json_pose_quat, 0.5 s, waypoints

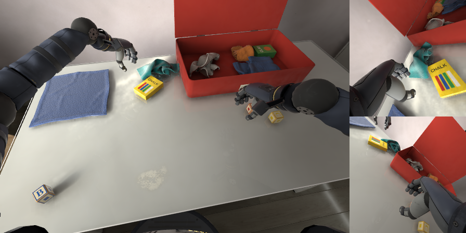R 470 -231 97, 10 4 -99, 95 30 11, 45, tips 15 16 124, 21 77 125, 4 77 125, -13 78 122, -27 79 109. L 715 191 93, 6 -4 -100, -86 51 -8, 42, tips 15 -18 124, 21 -76 125, 4 -75 125, -13 -76 122, -28 -78 109. Base. Head 0 54. Camera 124 0 531, 59 0 -81, 0 -100 0
{"right": {"position": [0.470, -0.231, 0.097], "rotation": [0.030, 0.590, 0.806, 0.045], "gripper": 0.045, "thumb": [0.015, 0.016, 0.124], "index": [0.021, 0.077, 0.125], "middle": [0.004, 0.077, 0.125], "ring": [-0.013, 0.078, 0.122], "little": [-0.027, 0.079, 0.109]}, "left": {"position": [0.715, 0.191, 0.093], "rotation": [0.018, -0.493, 0.869, -0.034], "gripper": 0.042, "thumb": [0.015, -0.018, 0.124], "index": [0.021, -0.076, 0.125], "middle": [0.004, -0.075, 0.125], "ring": [-0.013, -0.076, 0.122], "little": [-0.028, -0.078, 0.109]}, "base": [0.000, 0.000, 0.000], "head": [-0.001, 0.941]}

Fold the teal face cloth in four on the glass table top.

{"right": {"rotation": [0.029, 0.593, 0.803, 0.046], "index": [0.021, 0.077, 0.126], "middle": [0.004, 0.077, 0.126], "ring": [-0.013, 0.077, 0.122], "little": [-0.027, 0.080, 0.110]}, "left": {"position": [0.769, 0.166, 0.052], "rotation": [0.022, -0.494, 0.869, -0.036], "index": [0.021, -0.075, 0.125], "ring": [-0.013, -0.076, 0.121]}, "head": [-0.004, 0.940]}
